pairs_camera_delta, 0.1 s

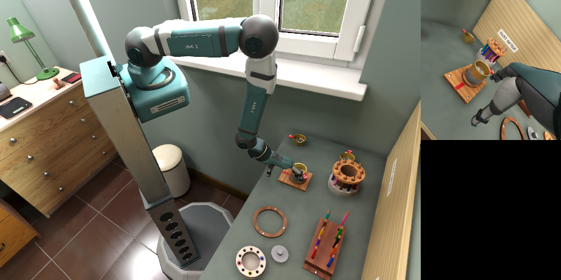R 284 141 938, 26 73 63, 90 5 -42, 96, tips 15 -11 123, 21 101 126, 4 105 126. Base. Camera 850, -13 -71 -69

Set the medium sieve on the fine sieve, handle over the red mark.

position x=+11 y=+1 z=+0 rotation rx=-0.1 ry=-0.1 rz=+0.0 thumb thumb_x=+0 thumb_y=+0 thumb_z=+1 index index_x=+0 index_y=+4 index_z=-1 middle middle_x=+0 middle_y=+0 middle_z=+0 | base forward=+0 left=+0 turn_left=+0.0
